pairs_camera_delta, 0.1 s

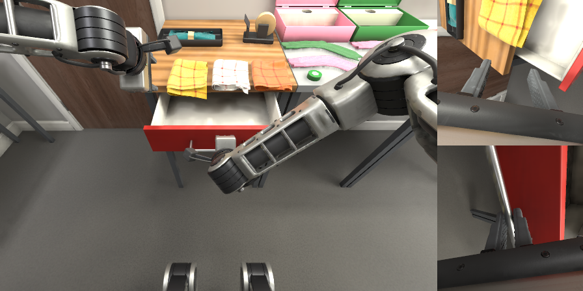R 15 15 571, -2 -18 98, -1 -98 -18, 12. L -165 -176 478, -1 -12 99, 1 99 12, 56. Base. Head 0 52. Camera 1171, 0 -62 -79

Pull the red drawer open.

R: position x=+0 y=+5 z=-4 rotation rx=-0.3 ry=+0.0 rz=+0.1 grip=-6 | L: position x=+0 y=+0 z=+0 | base forward=+0 left=+0 turn_left=+0.0
